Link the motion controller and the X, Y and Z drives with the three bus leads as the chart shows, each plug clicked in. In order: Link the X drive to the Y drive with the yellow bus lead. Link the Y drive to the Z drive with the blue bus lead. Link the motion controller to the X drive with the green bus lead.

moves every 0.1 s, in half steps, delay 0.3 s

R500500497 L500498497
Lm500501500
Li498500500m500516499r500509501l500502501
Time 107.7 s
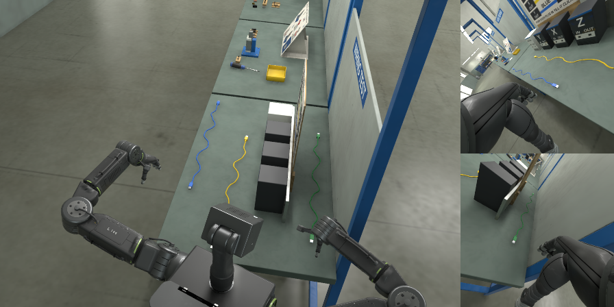C538 R590784483500600500549500587080t513490603i518589604m503589605r489590602l476588586e624747402 L433782562500600500451500413081t513510603i518411604m503411605r489410602l476412586e390750476

Li496500500m500537488r500536496l502520506
Li496500500m501547468r502554473l505545497
Li497500500m502535463r502544457l506551473
Lr502520462l503532461
Lm501504489l502510471
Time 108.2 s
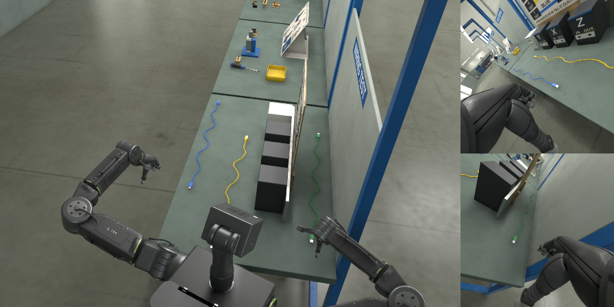C538 R590784483500600500549500587080t513490603i518589604m503589605r489590602l476588586e624747402 L433782562500600500451500413073t513510603i515411604m503439599r489435602l478425591e390750476

Lm500501495
Lm500500496r500499496l501500495
Rm500499500 Lr500500498l500500498
Ri498500500m500484499r500491501l500498501 Ll500500498
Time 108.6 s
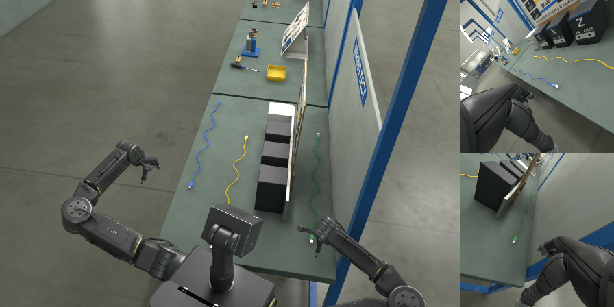C538 R590784483500600500549500587080t513490603i518589604m503589605r489590602l476588586e624747402 L433782562500600500451500413061t513511603i513411604m505464566r491467559l482467554e390750476

Ri496500500m500463488r500464495l502480506 Lr500500499l500500499
Ri496500500m501453468r502446473l505455497
Ri497500500m502465463r502457456l506449473
Rl503468461
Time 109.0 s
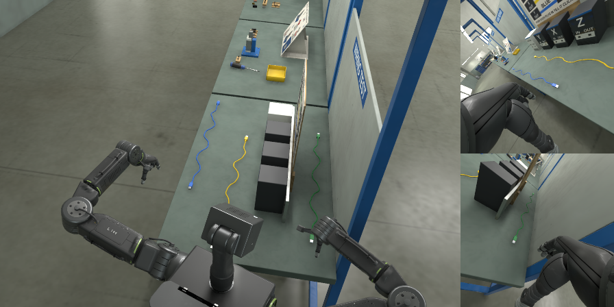C538 R590784483500600500549500587080t513490603i517589604m503579605r489584603l476586587e624747402 L433782562500600500451500413061t513511603i513411604m505464563r492467557l482468551e390750476

Rm501496489l502490471
Rm500499495l500500486
Rm500500496r500500496
R500496497r500501497l500501498 L500496497
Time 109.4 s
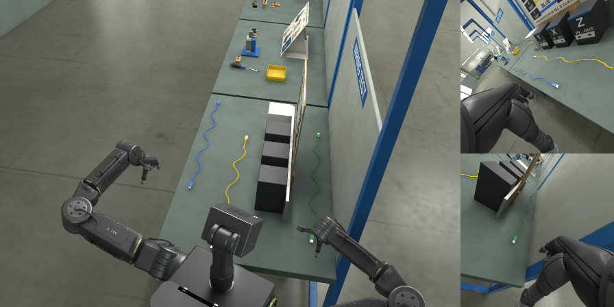C538 R590784483500600500549500587060t513490603i513589604m505537567r491533561l482532558e624747402 L433782562500600500451500413061t513511603i513411604m505464563r492467556l482467551e390750476

R500488497r500501497l500500499e500490500 L500490497e500492500
R500478497e500480500 L500478497e500480500
R500468497e500468500 L500466497e500468500
R500460497e500460500 L500456497e501460501
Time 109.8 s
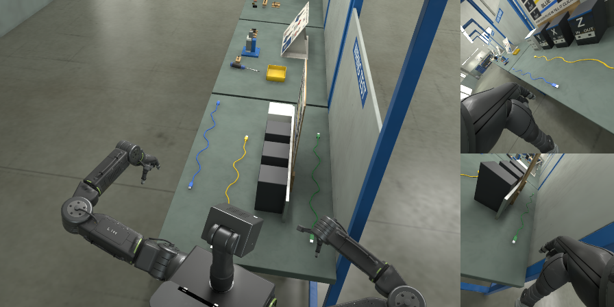C538 R590784483500600500549500587061t513489603i513589604m505536563r491534557l482533551e624747402 L433782562500600500451500413061t513511603i513411604m505464563r492467556l482467551e390750476

R501450499e500454500 L501448499e500456503
R501442499e499450501 L501440499e500452503
R501440499e500448500 L500440497e500452503
R500444497e500448500 L500446497e500450500
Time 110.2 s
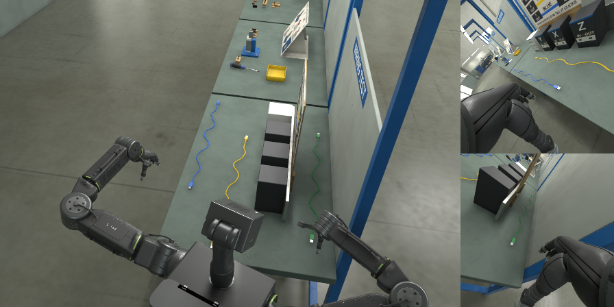C538 R590778483500600500549500587061t513489603i513589604m505536563r491534556l482533550e624742402 L433776562500600500451500413061t513511603i513411604m505464563r492467556l482467551e390745476

R500448497e500450500 L500448497e500450500
R500450497e500452500 L500448497e501452501
R500454497e500454500 L500452497e500456500
R500456497e500456500 L500454497e499456501
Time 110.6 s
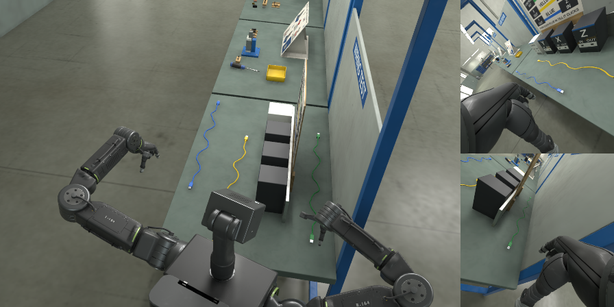C538 R590768483500600500549500587061t513489603i513589604m505536563r491534556l482533550e624733402 L433766562500600500451500413061t513511603i513411604m505464563r492467556l482467551e390737476

R500452497e500454500 L500452497e499454501
R500450497e500452500 L500450497e499452501
R500452497e500452500 L500450497e500452500
R500452497e500454500 L500452497e500454500
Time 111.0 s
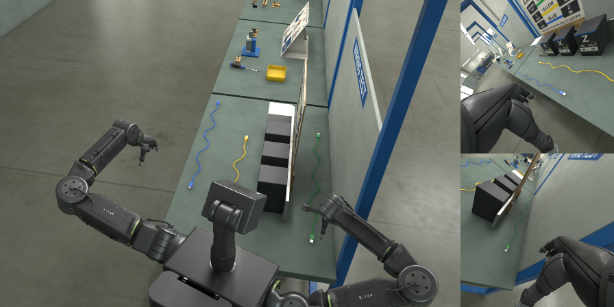C538 R590760483500600500549500587061t513489603i513589604m505536563r491534556l482533550e624725402 L433758562500600500451500413061t513511603i513411604m505464563r492467556l482467551e390729476

R500456497e500456500 L500454497e500456500
R503456497e500456500 L500454497e499456501
R503452497e500452500 L500450497e499454501
R500450497e501450501 L501450496e499450501
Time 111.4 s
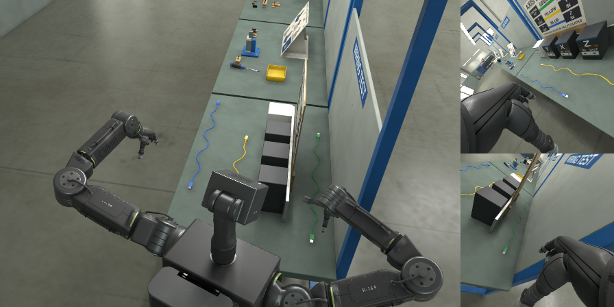C538 R590752483500600500549500587061t513489603i513589604m505536563r491534556l482533550e624716402 L433750562500600500451500413061t513511603i513411604m505464563r492467556l482467551e390720476

R500446497e501448501 L501446496e501446501
R500448497e500448500 L500448497e500446500
R500450497e500450500 L500448497e501450501
R500450497e500452500 L500450497e500454503
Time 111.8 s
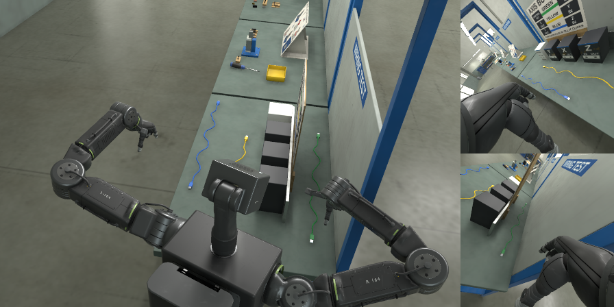C538 R590744483500600500549500587061t513489603i513589604m505536563r491534556l482533550e624708402 L433741562500600500451500413061t513511603i513411604m505464563r492467556l482467551e390712476

R500452497e500452500 L500450497e500454503
R500452497e500452500 L500450497e500452500
R500452497e500454500 L500452497e500452500
R500454497e500456500 L501454496e500454500
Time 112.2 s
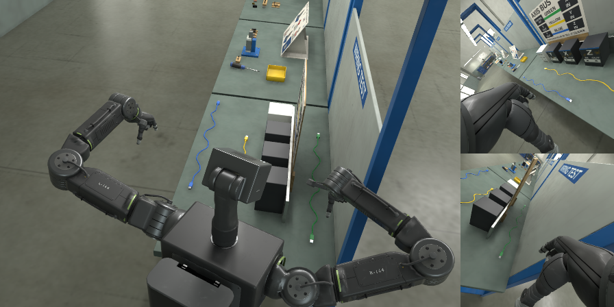C538 R590735483500600500549500587061t513489603i513589604m505536563r491534556l482533550e624699402 L433732562500600500451500413061t513511603i513411604m505464563r492467556l482467551e390703476

R501454496e500456500 L501454496e500456503
R501456496e501454501 L500454497e499456501
R500460497e503454500 L500460497e500450500
R500470497e501462501 L500470497e500460500
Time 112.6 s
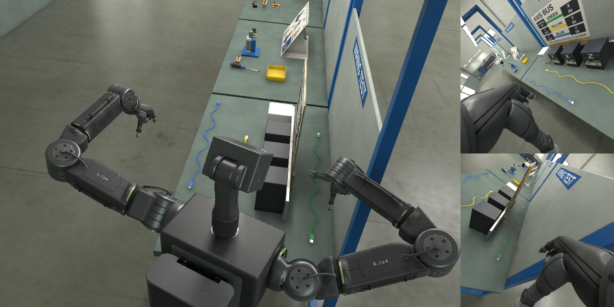C538 R590727483500600500549500587061t513489603i513589604m505536563r491534556l482533550e624691402 L433724562500600500451500413061t513511603i513411604m505464563r492467556l482467551e390695476

R500482497 L501480496e500476500
hold
hold
hold
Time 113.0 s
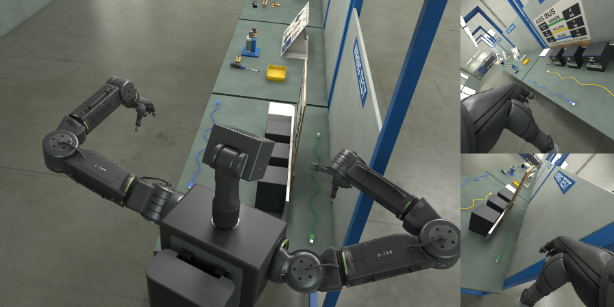C538 R590721483500600500549500587061t513489603i513589604m505536563r491534556l482533550e624683402 L433718562500600500451500413061t513511603i513411604m505464563r492467556l482467551e390687476

L500498497
B498503498
B495508495
B492513490
B488519486
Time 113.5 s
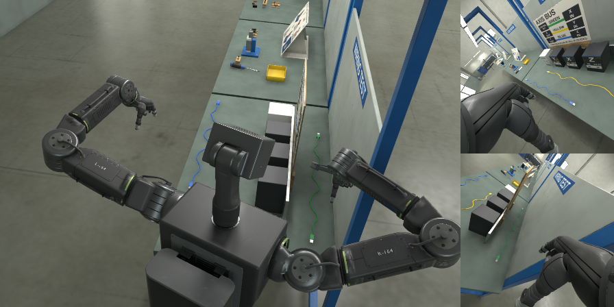C538 R590720483500600500549500587061t513489603i513589604m505536563r491534556l482533550e624682402 L433718562500600500451500413061t513511603i513411604m505464563r492467556l482467551e390686476

B485525483
B482530480
B479534476
B476539473
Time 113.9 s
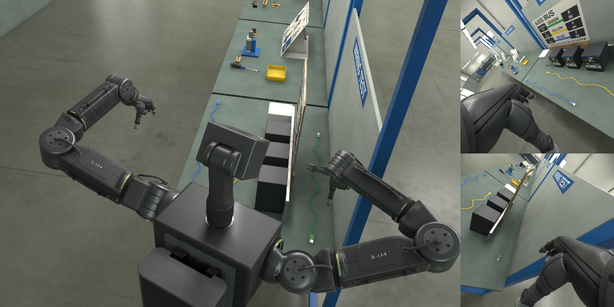C538 R586720480500600500551500586061t513489603i513589604m505536563r491534556l482533550e617682398 L432717564500600500449500414061t513511603i513411604m505464563r492467556l482467551e386686478

B474544470
B472548467
B469551464
B468554462
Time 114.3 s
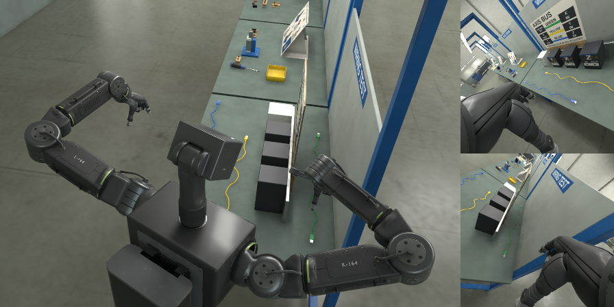C538 R573720474500600500557500582061t513489603i513589604m505536563r491534556l482533550e599682389 L425718567500600500443500418061t513511603i513411604m505464563r492467556l482467551e374686486

B467557461
B465559459
B464561458
B464562457
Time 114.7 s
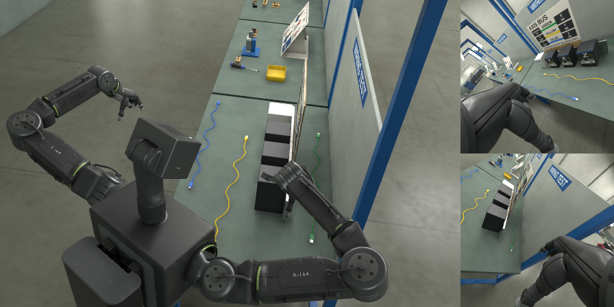C538 R554720465500600500566500575061t513489603i513589604m505536563r491534556l482533550e571682378 L416717574500600500434500425061t513511603i513411604m505464563r492467556l482467551e357686498

B463563457
B463563457
B464562457
B464561457
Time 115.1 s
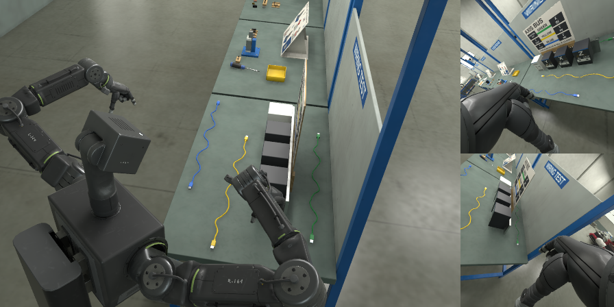C538 R530720458500600500575500566061t513489603i513589604m505536563r491534556l482533550e535682370 L407718583500600500425500434061t513511603i513411604m505464563r492467556l482467551e339686516

B465560458
B466558460
B468555462
B469552464
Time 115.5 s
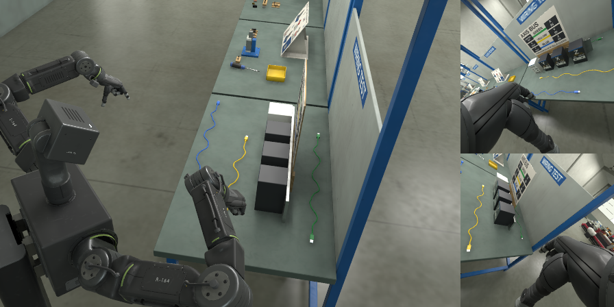C538 R504720453500600500583500556061t513489603i513589604m505536563r491534556l482533550e498682365 L399718594500600500417500444061t513511603i513411604m505464563r492467556l482467551e322686536

B471548466
B473545469
B476541472
B478536475
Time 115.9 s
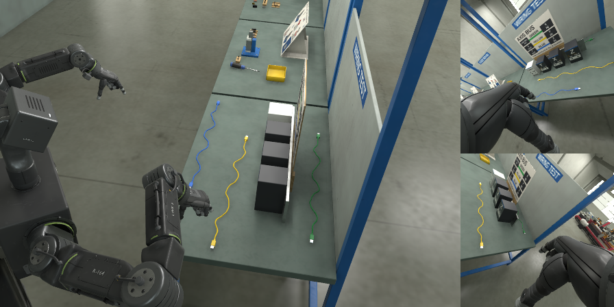C538 R481720453500600500589500546061t513489603i513589604m505536563r491534556l482533550e465682365 L393718605500600500411500454061t513511603i513411604m505464563r492467556l482467551e310686556

B481531478
B484526482
B487520486
B490515489
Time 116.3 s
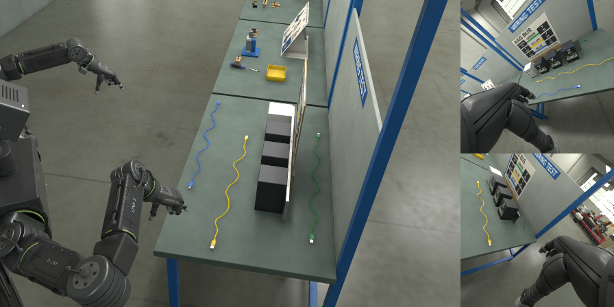C538 R463720454500600500593500538061t513489603i513589604m505536563r491534556l482533550e440682368 L389718613500600500407500462061t513511603i513411604m505464563r492467556l482467551e303686571

B494510493
hold
B501503499
B503506498
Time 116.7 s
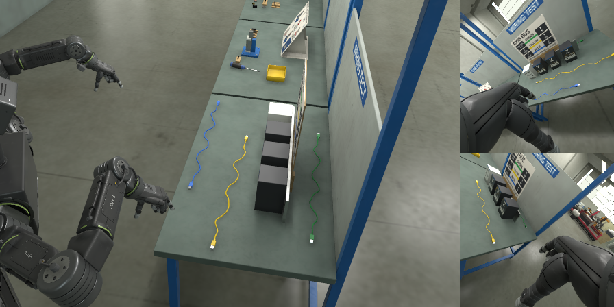C538 R454720455500600500594500534061t513489603i513589604m505536563r491534556l482533550e427682370 L388718617500600500406500466061t513511603i513411604m505464563r492467556l482467551e299686580

B505511496
B508516494
B510521492
B512525491
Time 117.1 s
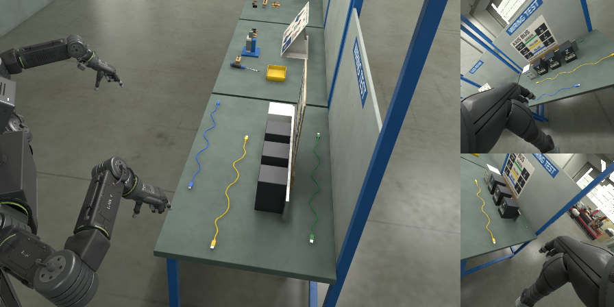C538 R454720455500600500594500533061t513489603i513589604m505536563r491534556l482533550e425682372 L389717618500600500406500467061t513511603i513411604m505464563r492467556l482467551e299686582

B514530489
B517534488
B519538486
B521542485
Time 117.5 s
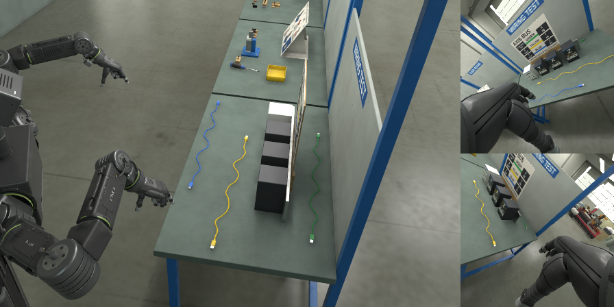C538 R455720462500600500595500531061t513489603i513589604m505536563r491534556l482533550e425682379 L393718627500600500405500469061t513511603i513411604m505464563r492467556l482467551e303686592

B522546483
B524549482
B526552481
B527555480
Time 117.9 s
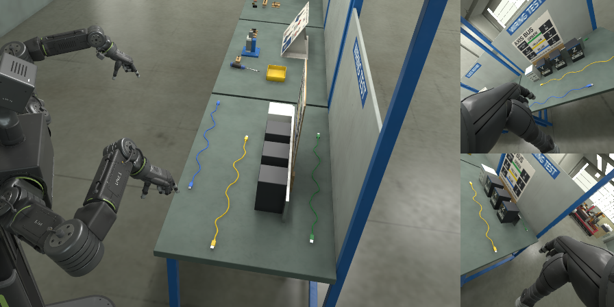C538 R457720475500600500596500527061t513489603i513589604m505536563r491534556l482533550e423682394 L402717642500600500404500473061t513511603i513411604m505464563r492467556l482467551e311686612

B528558479
B530560478
B531561478
B531563477
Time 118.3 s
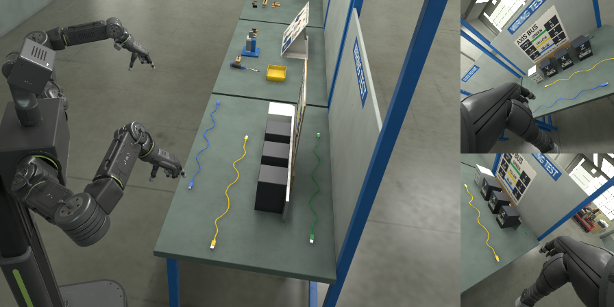C538 R461720493500600500598500521061t513489603i513589604m505536563r491534556l482533550e423682414 L416718663500600500402500479061t513511603i513411604m505464563r492467556l482467551e323686638

B532565477
B533565476
B533565476
B532566476
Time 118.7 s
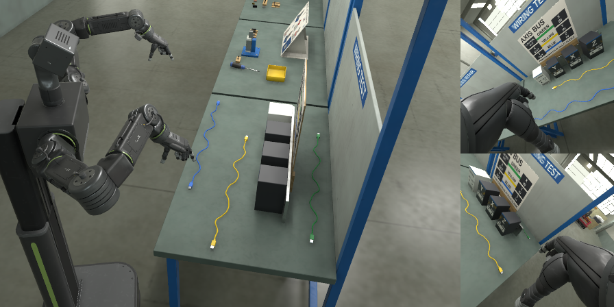C538 R467720515500600500599500514061t513489603i513589604m505536563r491534556l482533550e423682438 L433718687500600500401500486061t513511603i513411604m505464563r492467556l482467551e339686668

B532566476
B532565476
B532564477
B531563477
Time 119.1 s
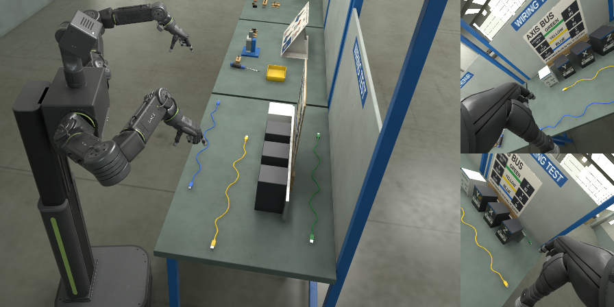C538 R475720537500600500600500507061t513489603i513589604m505536563r491534556l482533550e426682463 L454718711500600500400500493061t513511603i513411604m505464563r492467556l482467551e358686699

B531561478
B530559479
B528556479
B526554480
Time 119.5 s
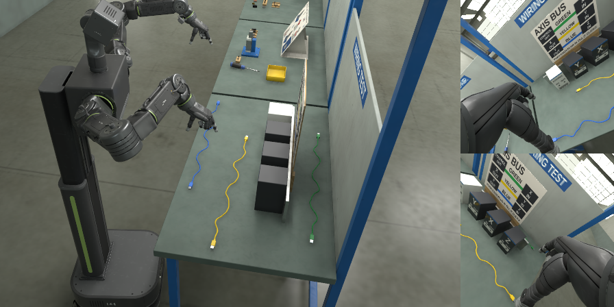C538 R484720558500600500600500500061t513489603i513589604m505536563r491534556l482533550e430682488 L476718733500600500400500500061t513511603i513411604m505464563r492467556l482467551e380686728

B525551481
B524548483
B522545484
B520541485
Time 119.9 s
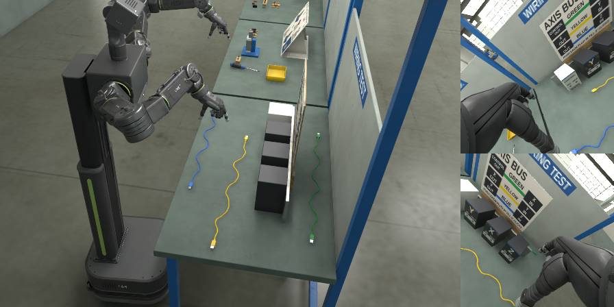C538 R494720576500600500600500494061t513489603i513589604m505536563r491534556l482533550e435682509 L497718751500600500400500506061t513511603i513411604m505464563r492467556l482467551e400686752

B518537486
B516533488
B514529490
B512524492
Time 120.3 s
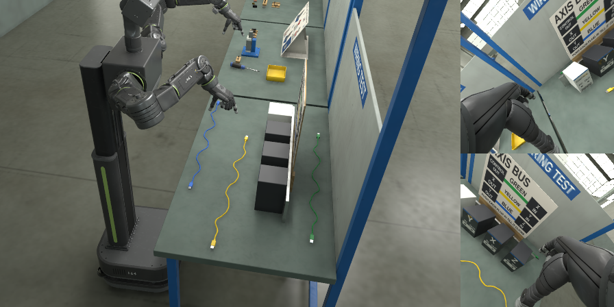C538 R503720590500600500599500489061t513489603i513589604m505536563r491534556l482533550e440682526 L514718765500600500401500511061t513511603i513411604m505464563r492467556l482467551e418686770

B509519493
B507514494
B505510496
hold
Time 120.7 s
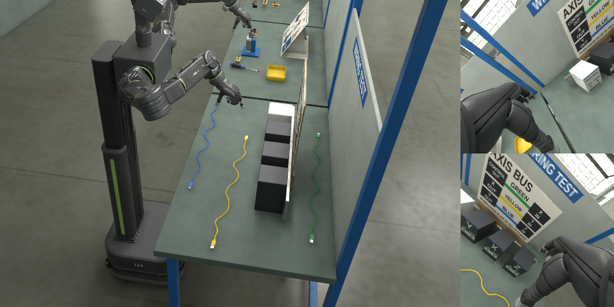C538 R508720598500600500599500485061t513489603i513589604m505536563r491534556l482533550e444682536 L525718773500600500401500514061t513511603i513411604m505464563r492467556l482467551e429686781

hold
hold
hold
hold
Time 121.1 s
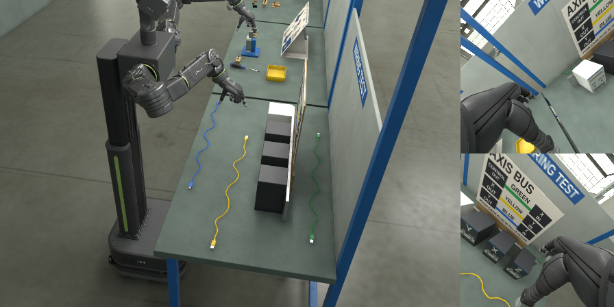C538 R511720601500600500599500484061t513489603i513589604m505536563r491534556l482533550e445682540 L530718776500600500401500516061t513511603i513411604m505464563r492467556l482467551e434686785

hold
hold
hold
hold
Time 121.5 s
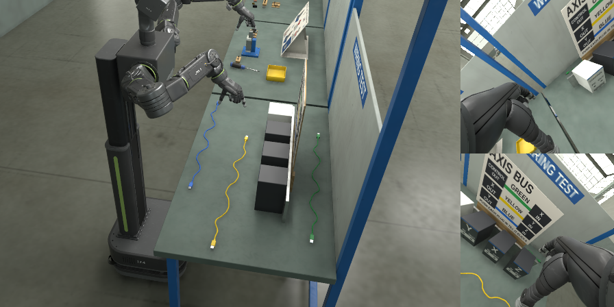C538 R510720601500600500599500484061t513489603i513589604m505536563r491534556l482533550e446682540 L529717775500600500401500516061t513511603i513411604m505464563r492467556l482467551e434686785

R495528486t500503501i500497501e490504496 L498520474504500499500t500497501i500503501
R493558473497500500500t500509501i500492501e479506490 L499546450507500499500t500491501i500508501
R491590459494500500500t500511501i500489501e471508487 L501570426510500499500t500489501i500511501
R491604450493502501500t500511500i500488500 L502580412511502497500t500489500i500513500
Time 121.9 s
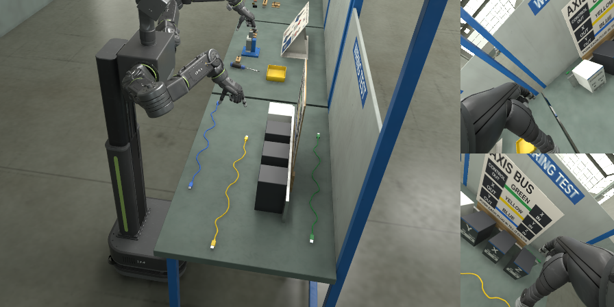C538 R510720601500600500599500484061t513489603i513589604m505536563r491534556l482533550e446682540 L530718775500600500401500516061t513511603i513411604m505464563r492467556l482467551e434686785

R488610445t500511500i500488500 L502588407513502496500t500489500i500512500
R487612443493500501500t500512500i500487500 L500590405514502497500t500488500i500513500
R487610440493500501500t500514500i500487500 L500590405514502497500t500486500i500513500
R487610438t500501500i500499500 L502590407513502496500t500489500i500505500
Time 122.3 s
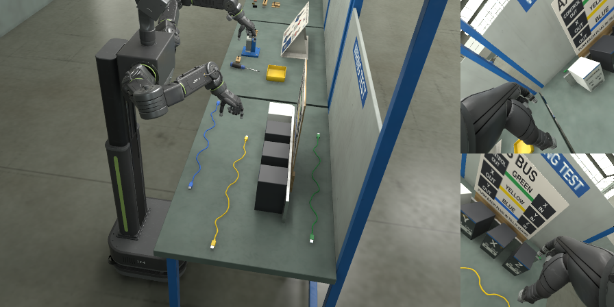C538 R510733595499600497599500484043t513501605i513577605m505536563r491534556l482532550e442684538 L530728765500600506401499516044t513499605i513423605m505464563r492467556l482467551e435685785

R487606435494502500500t501512498i501489498m500500498r500500499l501500499 L502592410513502496500t500498500i500504500
R486604430493502501500t500499500i500498500m500500499r501500500l501500500e462562484 L502594410513502496500t500499500
R486602428490502501500t500503500i500497500e462558487 L502596412513502496500t500498499i500504499l500500499
R484600423484502501500t500506499i500495499e469552491 L503596414513502496500t501485497i502515497m500500498r500499498l500500498
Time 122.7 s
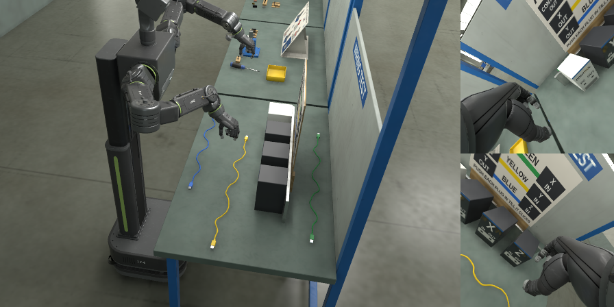C538 R508753585498600494599501484024t513514605i513563605m505536563r491534556l482532550e437695534 L531744749502599514401499517021t513485605i513438605m505464563r492467556l482467551e443691786

R484598421482502501500t501523494i502479494m500500498r499500498l500500498e475546494 L501598415513502496500t500499500i499500500m500500499r500499500l500500499e566658459
R484594418480502502500t500502500i500499500m500500501r499500500l500501500 L501598415511500497500t501490498i501509498m500500499r500500499e562634449
R483590416482502504500t499494502i499508502 L501600418511500497500t499505501i498493501m500500501r500500501l500500501e559608440
R483588413483502503500t499489503r500500501l500500501 L501602418511502497500i499495501e562576443
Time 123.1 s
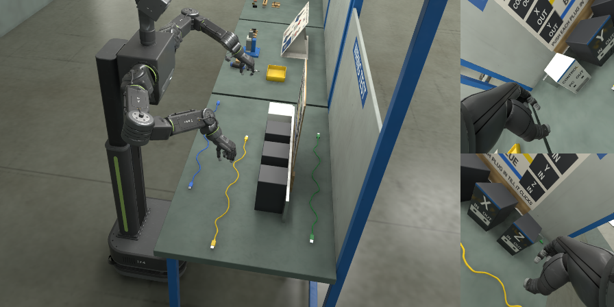C538 R506771572497599488598501483018t513517604i513559605m505536562r492534555l482532550e430705532 L532761734504597522402500518014t513480604i514443604m505464562r492466555l482467550e456714785

R483586411483502503500e490526501 L501604421511502497500e570544443
R483586411484502501500 L501604424511502497500e580520442
R483586411484502501500 L501604426511502497500e583510436
R483584411484502501500 L501606429511502497500e583510428
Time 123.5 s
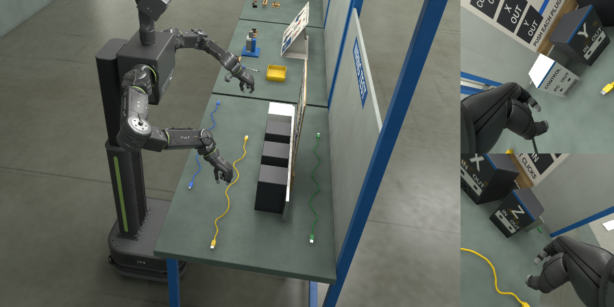C538 R504787557495597478598501482015t513520604i513559605m505536562r491534555l482533550e428710531 L533779720505596529402500518013t513478604i513443605m505464562r492466555l482467550e466735776

R485582412483502503500 L501604432511502497500e579512421
R486578416483502503500e520530506 L500600434511502497500e569522414
R487570426486502503500 L500590439509502497500e554528417
R487562435487502501500 L498580446507502499500e535534424
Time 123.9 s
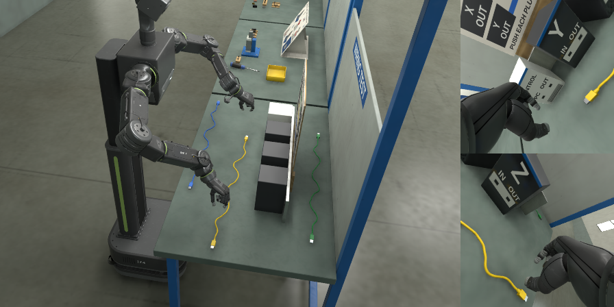C538 R501803541493595469598500480017t512519605i513560605m505536562r492534555l482533550e427714531 L533797707507593535402500519017t512481604i513440605m505464562r492466555l482467550e481738765

R490550446490502501500 L499566456506502497500
R491540456492502500500 L498554466504502499500
R495524474 L498532477
hold
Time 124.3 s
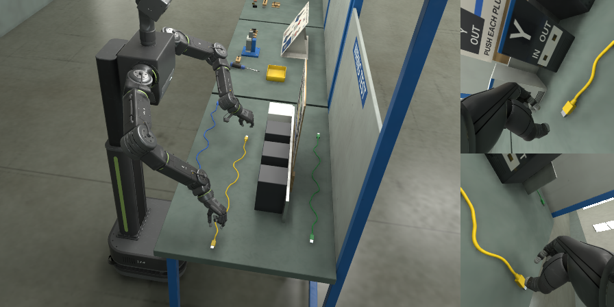C538 R499816527491592461598501479017t512519605i513560605m505536562r492534555l482533550e431719532 L534814696508591541402500519017t512481604i513440605m505464562r492466555l482467550e491743751

R499500499 L499504499500500500500
hold
hold
hold
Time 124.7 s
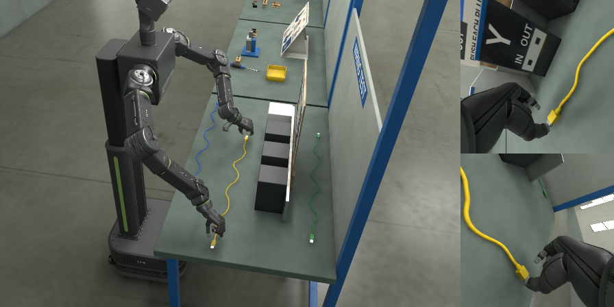C538 R498821521491590458598500479017t512519605i513560605m505536562r492534555l482533550e433722533 L534821691509590543402500520017t512481604i513440605m505464562r492466555l482467550e492747744

hold
L497498503
R499496504
hold
L497498503
hold
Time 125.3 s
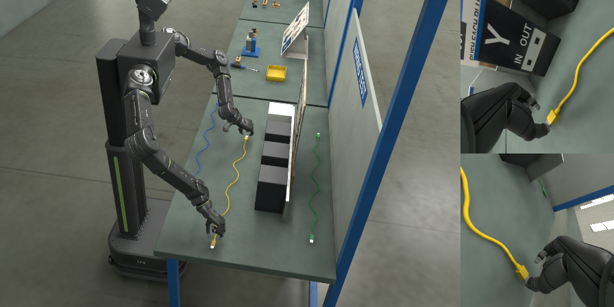C538 R498821521491590458598500479017t512519605i513560605m505536562r492534555l482533550e433722533 L534821691509590543402500520017t512481604i513440605m505464562r492466555l482467550e492747744

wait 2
R497516500 L500518500
R497534497 L500536500
R496540496499500501500 L499544499
R496534496 L499538499500502500500
